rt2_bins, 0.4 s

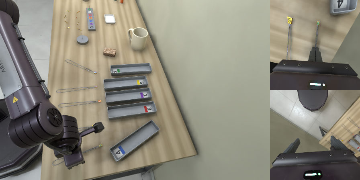R 440 0 289, 0 0 -100, 0 100 0, 110. L 649 162 12, 0 -1 -100, 88 -48 0, 1. Camera 824 121 623, -24 52 -82, 79 59 14

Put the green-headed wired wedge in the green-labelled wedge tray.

0 128 128 128 128 128 128 0 128 128 133 128 128 128 255
